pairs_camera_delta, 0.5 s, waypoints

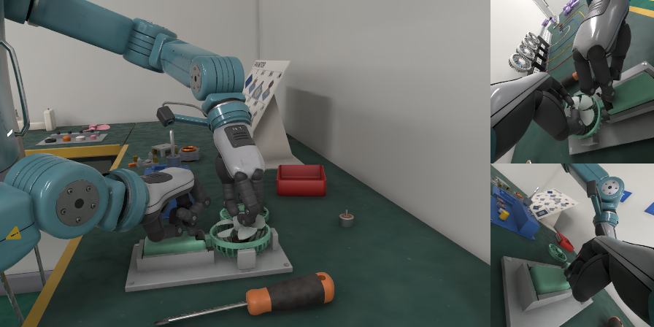R -74 92 545, 30 71 63, 47 -69 55, 0, tips 21 44 80, 17 48 125, 6 44 74. L -6 83 557, 3 97 26, -44 -22 87, 4, tips 18 -32 107, 18 -59 108, 6 -44 65. Base. Camera 278, -3 -96 -26

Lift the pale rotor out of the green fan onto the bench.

R: position x=+0 y=+22 z=+2 rotation rx=-2.3 ry=-0.2 rz=+1.2 thumb thumb_x=+0 thumb_y=-1 thumb_z=+0 index index_x=+3 index_y=-13 index_z=-6 middle middle_x=+0 middle_y=+0 middle_z=+0 | L: position x=+58 y=-11 z=+8 rotation rx=-0.3 ry=-7.6 rz=-2.1 grip=-4 thumb thumb_x=+0 thumb_y=-4 thumb_z=-3 index index_x=+1 index_y=+5 index_z=-3 middle middle_x=+0 middle_y=-1 middle_z=-2 | base forward=+0 left=+0 turn_left=+0.0
